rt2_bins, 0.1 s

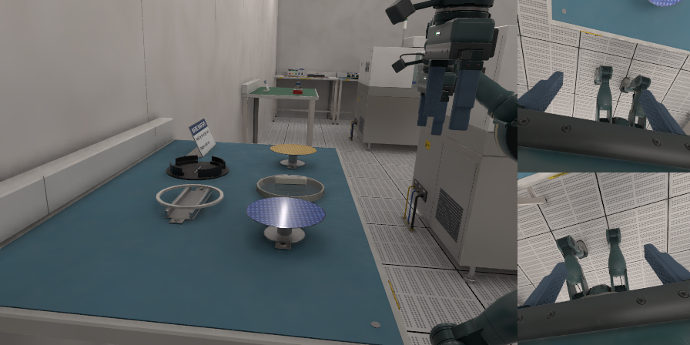R 327 -130 186, 0 0 -100, 0 -100 0, 110. L 418 238 258, 0 0 -100, 0 -100 0, 110. Base. Camera 602 806 326, 13 -95 -29, -99 -14 3

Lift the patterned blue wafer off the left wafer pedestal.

0 128 128 128 128 128 128 0 128 128 128 128 128 128 0 136 140 128
